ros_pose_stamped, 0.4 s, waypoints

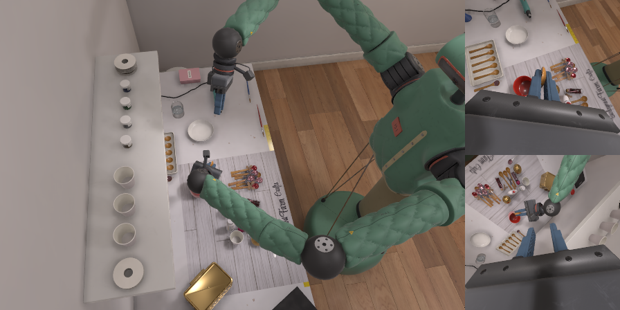R 817 -113 1416, 19 44 -88, 35 80 48, 31. L 853 -105 1049, -28 -65 -71, -86 49 -11, 7. Camera 906 576 2304, -10 -49 -86, -99 16 2
right_pose: {position: {x: 0.8170, y: -0.1126, z: 1.4164}, orientation: {x: 0.196, y: 0.948, z: 0.244, w: 0.049}}
right_gripper: {position: 0.0305}
left_pose: {position: {x: 0.8529, y: -0.1048, z: 1.0488}, orientation: {x: 0.445, y: -0.810, z: 0.236, w: 0.301}}
left_gripper: {position: 0.0074}

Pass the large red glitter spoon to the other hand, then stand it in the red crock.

right_pose: {position: {x: 0.8179, y: -0.1129, z: 1.4158}, orientation: {x: 0.196, y: 0.948, z: 0.244, w: 0.049}}
left_pose: {position: {x: 0.8822, y: -0.1212, z: 1.0044}, orientation: {x: 0.440, y: -0.811, z: 0.237, w: 0.304}}
left_gripper: {position: 0.0000}
